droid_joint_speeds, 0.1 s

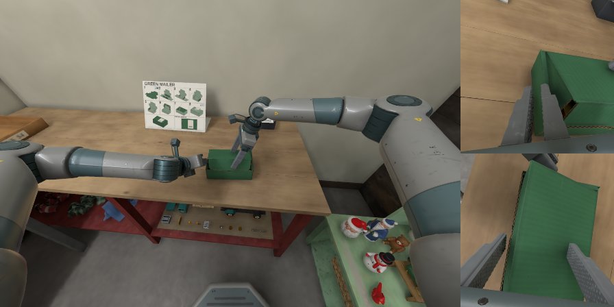R joints 93 27 -100 95 -81 62 -25, 635 -20 108, 3 35 -94, 100 0 3, 92. L joints 81 45 -104 128 -160 64 114, 636 125 80, 72 -27 -64, 0 -92 39, 13. Torso joints 670. Base. Head 0 43. Camera 137 0 601, 73 0 -68, -1 -100 0

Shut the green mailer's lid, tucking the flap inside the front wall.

[-0.14, 0.01, -0.06, 0.08, -0.15, -0.12, 0.05, 0.28, 0.00, 0.00, 0.00, -0.02, 0.01, -0.01, 0.00, 0.91, 0.000, 0.000, 0.000, 0.00, 0.00, 0.00]
